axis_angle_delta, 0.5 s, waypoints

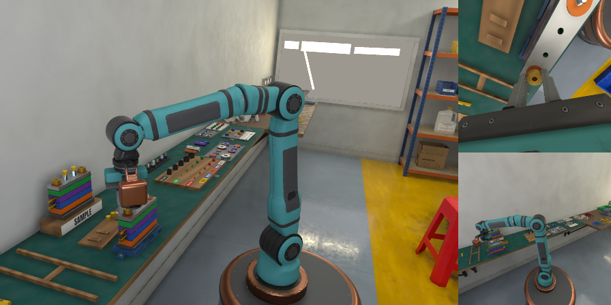R 615 281 942, 0 0 -100, -94 -33 0, 25. Base. Camera 435 1218 1442, -11 -94 -32, -99 9 6

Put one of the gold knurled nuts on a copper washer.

position: 0.0 0.0 -0.1; rotation: 0.00 0.00 -1.00 67.8; gripper: 0.0
base: 0.0 0.0 0.0
